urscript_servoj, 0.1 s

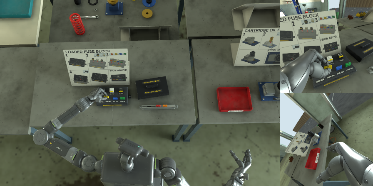R joints 144 146 -72 115 -94 77 -100, 174 -648 187, 95 20 -24, 12 -95 -30, 96, tips 15 -12 123, 21 106 124, 4 106 125, -13 107 122, -28 104 102. L joints 101 69 -78 120 79 -59 71, 498 192 118, 4 -52 -85, -100 -7 0, 0, tips 16 -37 124, 17 -56 126, 6 -45 63, -10 -43 56, -22 -41 51. Torso joints 189. Base. Camera -64 -101 1783, 34 4 -94, 6 -100 -2
servoj([2.5159, 2.5531, -1.2588, 2.0070, -1.6343, 1.3376, -1.7422]) # right
rq_move(0) # right
set_thumb([0.015, -0.012, 0.123]) # right
set_index([0.021, 0.106, 0.124]) # right
set_middle([0.004, 0.106, 0.125]) # right
set_ring([-0.013, 0.107, 0.122]) # right
set_little([-0.028, 0.104, 0.102]) # right
servoj([1.7631, 1.1983, -1.3562, 2.1000, 1.3804, -1.0223, 1.2383]) # left
rq_move(255) # left
set_thumb([0.016, -0.037, 0.124]) # left
set_index([0.017, -0.056, 0.126]) # left
set_middle([0.006, -0.045, 0.063]) # left
set_ring([-0.010, -0.043, 0.056]) # left
set_little([-0.022, -0.041, 0.051]) # left
set_torso([0.189])
set_base([0.000, 0.000, 0.0000])

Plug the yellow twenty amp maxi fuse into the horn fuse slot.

servoj([2.5156, 2.5530, -1.2593, 2.0072, -1.6353, 1.3374, -1.7414]) # right
servoj([1.7263, 1.2455, -1.3591, 2.0849, 1.3959, -0.9825, 1.1708]) # left
set_thumb([0.018, -0.052, 0.119]) # left
set_index([0.019, -0.040, 0.120]) # left
set_ring([-0.010, -0.044, 0.055]) # left
set_little([-0.021, -0.041, 0.051]) # left
